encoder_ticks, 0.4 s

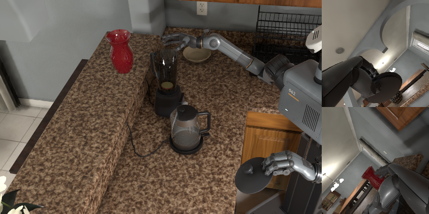R joints -29 32 70 108 -111 35 -112, 341 -693 440, 100 0 -3, 0 -100 1, 96, tips 17 -13 121, 29 106 123, 6 107 125, -18 107 121. L joints 27 134 -31 124 -93 -38 -149, 518 204 520, 76 -49 -43, -28 34 -90, 14, tips 17 -31 123, 25 -62 124, 6 -62 124, -14 -58 121. Torso joints 821. Camera 1142 713 1540, -33 -65 -69, -86 51 -7
1715,2409,2842,3282,790,2446,777,96,17,-13,121,29,106,123,6,107,125,-18,107,121,2358,3576,1691,3456,987,1610,358,14,17,-31,123,25,-62,124,6,-62,124,-14,-58,121,821

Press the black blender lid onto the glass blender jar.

1698,2430,2848,3314,812,2472,770,71,17,6,124,27,91,125,6,94,125,-17,95,121,2348,3549,1722,3460,978,1628,354,0,19,-47,118,24,-52,121,6,-56,122,-14,-56,120,821
